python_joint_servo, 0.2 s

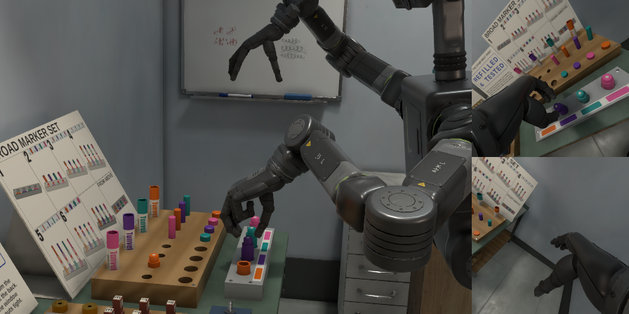R joints 124 61 -75 111 -93 97 -131, 459 -269 294, 0 0 -100, 100 0 0, 96, tips 15 -12 123, 21 106 124, 4 106 125, -13 107 122, -28 104 102. L joints 72 59 -63 133 49 -85 65, 446 197 51, 3 -2 -100, -100 6 -3, 25, tips 15 -26 124, 25 -66 126, 7 -66 125, -10 -43 56, -22 -42 51. Torso joints 200. Base. Camera 393 1323 481, 7 -97 -24, -100 -8 3
right.servo_j([2.161, 1.058, -1.309, 1.937, -1.625, 1.692, -2.278])
right.gripper.move(0.096)
right.move_thumb(0.015, -0.012, 0.123)
right.move_index(0.021, 0.106, 0.124)
right.move_middle(0.004, 0.106, 0.125)
right.move_ring(-0.013, 0.107, 0.122)
right.move_little(-0.028, 0.104, 0.102)
left.servo_j([1.257, 1.026, -1.092, 2.326, 0.851, -1.491, 1.136])
left.gripper.move(0.025)
left.move_thumb(0.015, -0.026, 0.124)
left.move_index(0.025, -0.066, 0.126)
left.move_middle(0.007, -0.066, 0.125)
left.move_ring(-0.010, -0.043, 0.056)
left.move_little(-0.022, -0.042, 0.051)
torso.move(0.200)
base.move(0.000, 0.000, 0.000)

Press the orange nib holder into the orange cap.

left.servo_j([1.320, 1.013, -1.049, 2.230, 0.944, -1.497, 1.043])
left.gripper.move(0.030)
left.move_thumb(0.015, -0.024, 0.124)
left.move_index(0.024, -0.069, 0.126)
left.move_middle(0.007, -0.069, 0.125)
left.move_ring(-0.010, -0.040, 0.062)
left.move_little(-0.021, -0.040, 0.054)
